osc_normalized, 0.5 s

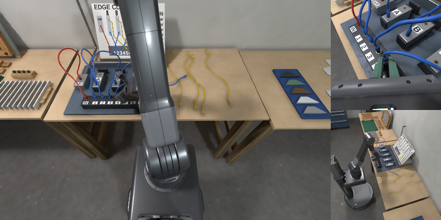R 425 242 897, 36 64 -68, 87 -49 0, 12. Base. Head 0 55. Camera -97 0 1514, 57 0 -82, 0 -100 0

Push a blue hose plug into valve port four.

[0.000, -0.003, -0.045, 0.000, 0.000, 0.000, 0.99, 0.000, 0.000, 0.000, 0.000, 0.000]
